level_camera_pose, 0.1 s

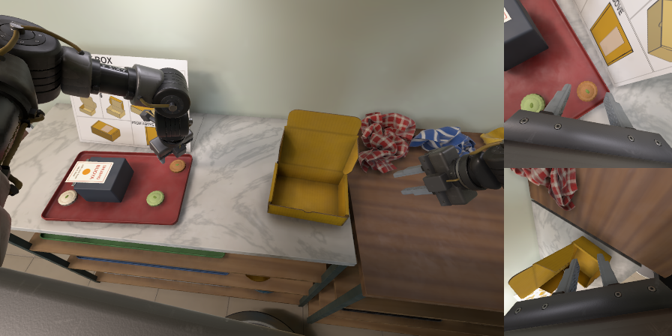R 364 487 326, -32 85 41, 41 52 -75, 34. L -251 585 500, -29 91 30, 71 0 70, 62. Base. Head 11 53. Camera 668, 0 80 60, 100 0 0
R591622331468585541541552425034 L437646375471591530571500570062 B500500500 E500500

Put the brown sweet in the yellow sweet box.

R591622332 L437655375471591530572500570062
